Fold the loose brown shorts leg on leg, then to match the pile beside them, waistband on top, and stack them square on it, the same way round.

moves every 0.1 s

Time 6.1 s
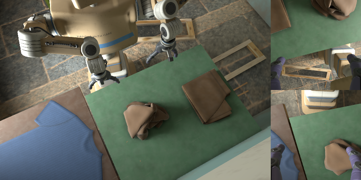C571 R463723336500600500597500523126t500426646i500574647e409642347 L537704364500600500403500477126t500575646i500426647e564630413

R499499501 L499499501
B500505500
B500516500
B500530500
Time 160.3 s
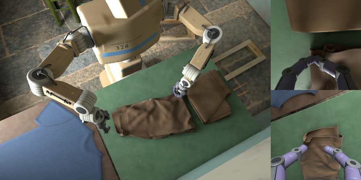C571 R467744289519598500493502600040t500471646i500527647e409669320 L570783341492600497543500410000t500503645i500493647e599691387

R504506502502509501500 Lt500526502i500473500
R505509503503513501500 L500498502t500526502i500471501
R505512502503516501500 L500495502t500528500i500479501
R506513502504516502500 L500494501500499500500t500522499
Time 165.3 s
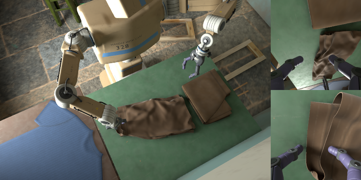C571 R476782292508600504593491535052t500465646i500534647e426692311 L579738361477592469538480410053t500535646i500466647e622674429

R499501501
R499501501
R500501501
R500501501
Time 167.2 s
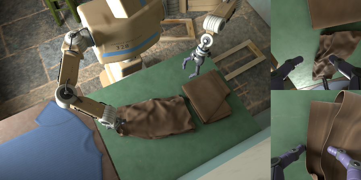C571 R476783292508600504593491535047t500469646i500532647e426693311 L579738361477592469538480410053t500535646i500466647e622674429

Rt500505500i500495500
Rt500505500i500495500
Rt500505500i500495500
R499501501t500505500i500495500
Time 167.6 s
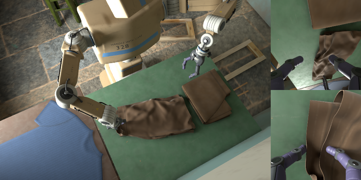C571 R476783292508600504593491535039t500474646i500529647e426693311 L579738361477592469538480410053t500535646i500466647e622674429

Rt500505500i500495500
R499501501t500505500i500495500
Rt500505500i500494500
R499502500t500505500
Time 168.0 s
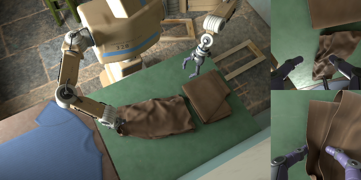C571 R477783292508600504593491535031t500480646i500528647e426693311 L579738361477592469538480410053t500535646i500466647e622674429

Rt500505500
R498502501t500505500i500499499
Rt500505500
Rt500505500
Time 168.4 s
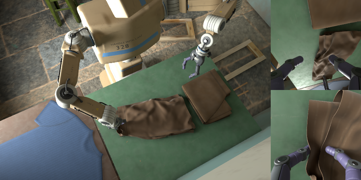C571 R477783292509600504593491535027t500485646i500528646e426693311 L579738361477592469538480410053t500535646i500466647e622674429

Rt500505500i500500501
R499502501t500505500i500501500
Rt500505500
Rt500505500
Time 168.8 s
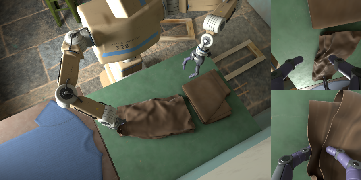C571 R476783292508600504593491535022t500491646i500529646e426693311 L579738361477592469538480410053t500535646i500466647e622674429

Rt500505500
Rt500505500i500501501
Rt500505500
Rt500502499i500499500
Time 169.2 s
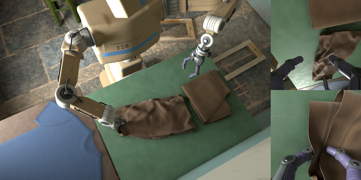C571 R476783292508600504593491535017t500497646i500530646e426693311 L579738361477592469538480410053t500535646i500466647e622674429

Rt500510494i500483496
Rt500518489i500469490
R499502501t500521486i500463485
Rt500517489i500468486
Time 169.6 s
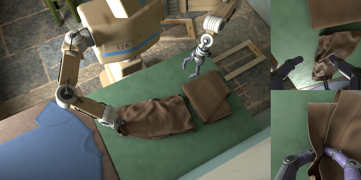C571 R477784292509600504593491535002t500504642i500521644e426693311 L579738361477592469538480410053t500535646i500466647e622674429

Rt500518489
R498502501
hold
hold
R499503501i500468486
hold
R498502501
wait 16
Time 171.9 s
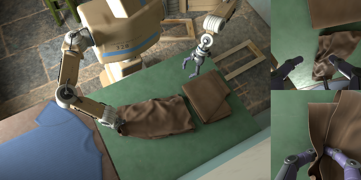C571 R477784292509600504593491535002t500504642i500522644e426693311 L579738361477592469538480410053t500535646i500466647e622674429

R498499501
R497496501
R497491501501500500500
R496485501t500518488
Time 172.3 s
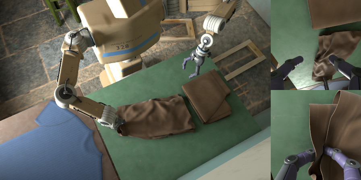C571 R476781291509600504593490535001t500504643i500522645e425692311 L579738361477592469538480410053t500535646i500466647e622674429

R495481501501500499500
R495481501i500468485
R496481500501500498500
R496482500e496487502
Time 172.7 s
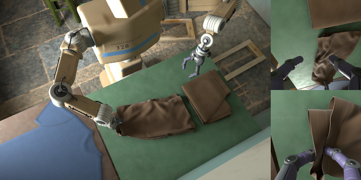C571 R474774291511599506593488535001t500504643i500522645e422689312 L579738361477592469538480410053t500535646i500466647e622674429

R495481500501500498500e497483503
R495481500
R496481500501500498500
R496483500501500498500
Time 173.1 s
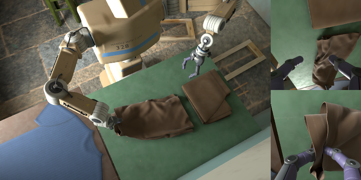C571 R473767291513599507593485535001t500504643i500522645e419683313 L579738361477592469538480410053t500535646i500466647e622674429

R496487500
R498491500501500499500
R499494501e502495501
hold
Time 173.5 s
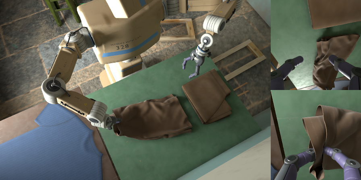C571 R472763291515599508592483535001t500504643i500522645e417680314 L579738361477592469538480410053t500535646i500466647e622674429

hold
R499499501
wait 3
R501503502499500501500
R503507502498500502500
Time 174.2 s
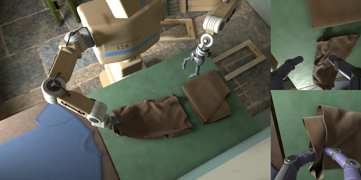C571 R472764291514599508592484535001t500504643i500522645e418680314 L579738361477592469538480410053t500535646i500466647e622674429

R505512502497500504500
R506516503497500505500
R507518503497501505500
R507517504497501504500
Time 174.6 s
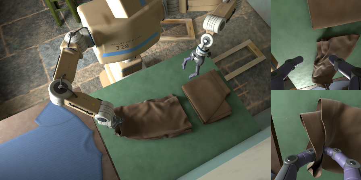C571 R475771291508600504593492535001t500504643i500522645e424683313 L579738361477592469538480410053t500535646i500466647e622674429

R507518504497500504500
R507518503497499504500
R505514502498500504500
R503509503499500503500
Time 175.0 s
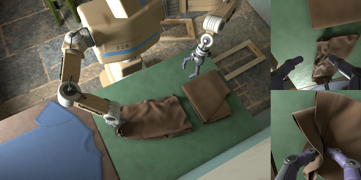C571 R478778292501600500594499535001t500504643i500522645e431687312 L579738361477592469538480410053t500535646i500466647e622674429

R501504502499500501500
hold
R499500501
hold
Rt500518489i500468486
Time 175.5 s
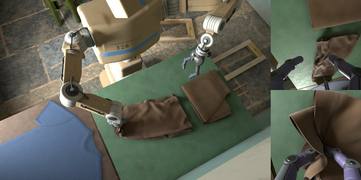C571 R478780292500600499594500535001t500504643i500522645e433688312 L579738361477592469538480410053t500535646i500466647e622674429

R499498501t500504496i500479492
R499497501t500477503i500501500
R499496501t500458504i500517502
R499495501t500459503i500524502
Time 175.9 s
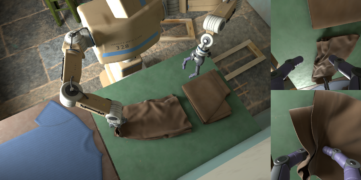C571 R478779292500600500594500535034t500476647i500527646e432687312 L579738361477592469538480410053t500535646i500466647e622674429

R499493501t500467500i500521502
R500492501t500487499i500509500
R500492501t500497500
R499492501t500503500
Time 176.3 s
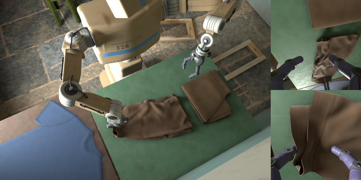C571 R478776292500600499594500535068t500456646i500541647e432686312 L579738361477592469538480410053t500535646i500466647e622674429

R499493501
R499494501
hold
hold
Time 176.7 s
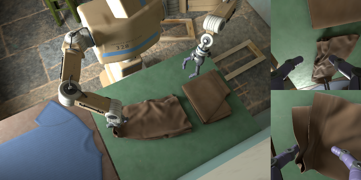C571 R478774292500600499594500535066t500458646i500541647e432685312 L579738361477592469538480410053t500535646i500466647e622674429

hold
R502502501501500499500t500505500i500495500
R504507502502500498500
R504511502t500505500i500495500
R503513502501499498500i500496500
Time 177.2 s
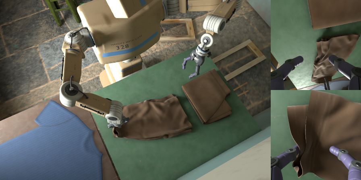C571 R480777293502600501594498535059t500462646i500537647e433687312 L579738361477592469538480410053t500535646i500466647e622674429

R502512501t500510498i500485497
R500510501t500504499i500493499
R500505501t500500501i500501500
Rt500496501
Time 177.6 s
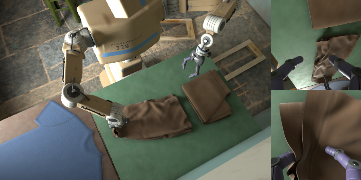C571 R481782293503600502593496536044t500468645i500528646e433690312 L579738361477592469538480410053t500535646i500466647e622674429

Ri500506501
hold
Rt500499500
R499501501
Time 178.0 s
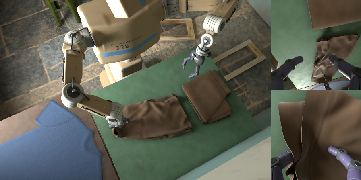C571 R481782293503600502593496536052t500465646i500534646e433690312 L579738361477592469538480410053t500535646i500466647e622674429

R499503501
R499504501
R499505501
R499504501
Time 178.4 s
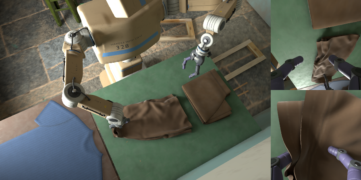C571 R481783293503600501593497536052t500465645i500533646e434691312 L579738361477592469538480410053t500535646i500466647e622674429

R499503501500500500500t500499501
hold
R498502500i500502501
hold
Rt500499501
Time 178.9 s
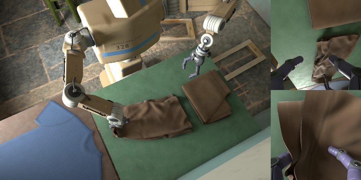C571 R481783293502600501593497536052t500466646i500534646e434691312 L579738361477592469538480410053t500535646i500466647e622674429

Ri500502501
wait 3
R499502501t500498501
hold
hold
Rt500505500i500496500
Ri500495500
Rt500506500i500495500
Rt500506500i500495500
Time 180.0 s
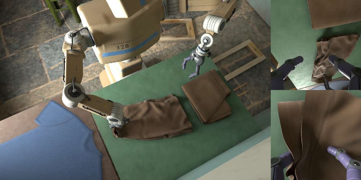C571 R481783293502600501593497536048t500468646i500532647e434691312 L579738361477592469538480410053t500535646i500466647e622674429

Rt500506500i500494500
Rt500506500
Rt500506500i500494500
Rt500506500i500494500
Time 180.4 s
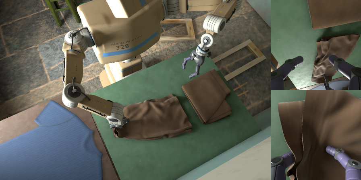C571 R481783293503600501593497536041t500472646i500529647e434691312 L579738361477592469538480410053t500535646i500466647e622674429

Rt500506500
Rt500506500i500494500
Rt500506500i500494500
R498502501t500506499i500493499
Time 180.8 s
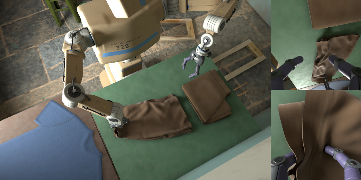C571 R481783293503600501593497536032t500478646i500527647e434691312 L579738361477592469538480410053t500535646i500466647e622674429

Rt500506499i500498499
Rt500506499
Rt500505500
R498502502t500504500i500499500
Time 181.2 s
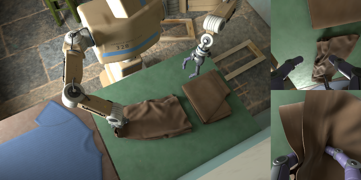C571 R481783293503600501593497536026t500484646i500527647e434691312 L579738361477592469538480410053t500535646i500466647e622674429

Rt500504500i500499500
Rt500504500
R499503501t500504500
Rt500504500
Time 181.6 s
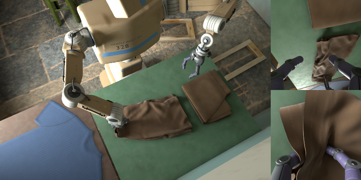C571 R481783293503600501593497536022t500488646i500527647e434691312 L579738361477592469538480410053t500535646i500466647e622674429

Rt500504500i500499500
R498502502t500504500
Rt500504500
Rt500504498i500492498
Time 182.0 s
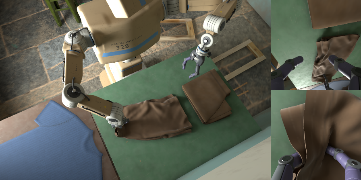C571 R481783293503600501593497536019t500492646i500527646e434691311 L579738361477592469538480410053t500535646i500466647e622674429

R499503502t500513493i500477492
Rt500520488i500464485
R498501501t500520488i500465484
R497501501
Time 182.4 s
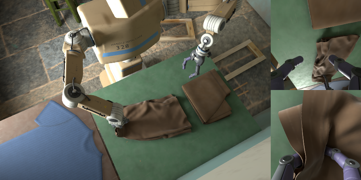C571 R481784293503600502593496536007t500496643i500520644e434691311 L579738361477592469538480410053t500535646i500466647e622674429

R497502501t500519489i500469486
Rt500517490i500470486
hold
R498503501
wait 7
R497502501
hold
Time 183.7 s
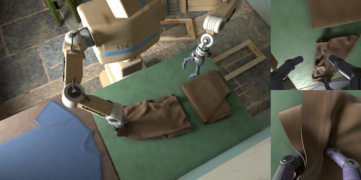C571 R481784293504600502593496536003t500498643i500518644e434691311 L579738361477592469538480410053t500535646i500466647e622674429

R497503501
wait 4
R497500501
R497497501
R498492501501501500500t500518489i500469485
R498486502501501499500
